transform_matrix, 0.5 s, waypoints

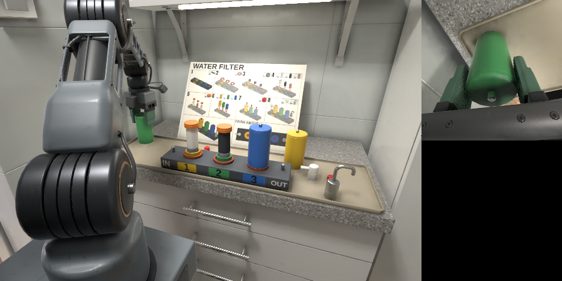R 544 258 87, 0 0 -100, -17 -99 0, 55. Camera -133 -261 364, 85 33 -40, 36 -93 -2
matrix: 0.985 -0.172 0.002 0.544 -0.172 -0.985 -0.004 0.258 0.002 0.004 -1.000 0.087; gripper: 0.055

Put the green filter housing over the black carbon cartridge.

matrix: 0.928 0.372 0.004 0.523 0.372 -0.928 -0.002 0.193 0.003 0.004 -1.000 0.147; gripper: 0.052
